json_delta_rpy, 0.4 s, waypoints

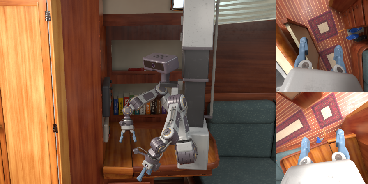R 377 -56 996, -7 44 -90, 100 0 -8, 72. L 238 345 996, 37 -9 -93, -43 -90 -9, 72. Base. Camera 104 1736 1777, 11 -96 -26, -99 -12 0

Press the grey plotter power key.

{"right": {"position": {"x": 7.4, "y": -46.1, "z": 38.5}, "rotation": {"roll": 7.6, "pitch": -7.4, "yaw": -8.0}, "grip": 0.41}, "left": {"position": {"x": 0.0, "y": -0.1, "z": 0.0}}}
